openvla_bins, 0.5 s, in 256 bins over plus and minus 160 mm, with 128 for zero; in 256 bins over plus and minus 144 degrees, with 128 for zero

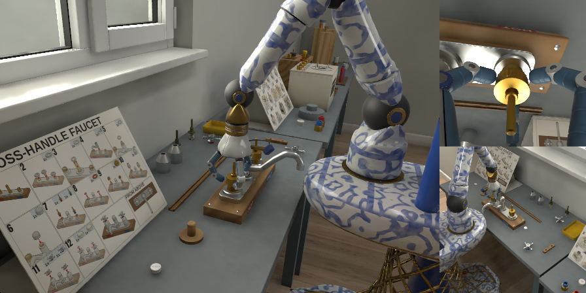R 35 101 1019, -6 92 39, -70 24 -67, 45, tips 0 -31 133, 27 15 132, -26 15 132. Base. Camera 556, 5 -92 -38

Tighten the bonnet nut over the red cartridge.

128 128 128 130 90 112 80 128 128 128 128 128 128 128 128 128 128 128 128
